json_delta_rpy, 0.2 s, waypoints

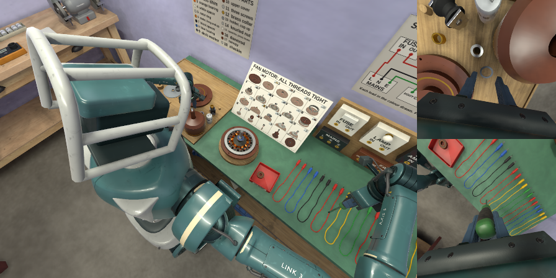R 401 -508 272, 0 0 -100, 89 -46 0, 29. L 449 302 52, 0 0 -100, -100 4 0, 41. Base. Camera -10 -288 928, 36 37 -85, 67 -74 -3

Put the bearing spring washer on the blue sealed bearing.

{"right": {"position": {"x": -0.3, "y": -0.1, "z": 0.0}, "rotation": {"roll": -0.2, "pitch": 0.2, "yaw": 0.6}, "grip": 0.00}, "left": {"position": {"x": -0.4, "y": 1.2, "z": -32.7}, "rotation": {"roll": 0.0, "pitch": -0.1, "yaw": 0.1}}, "base": {"forward": -0.6, "left": -0.3, "turn_left": 0.0}}
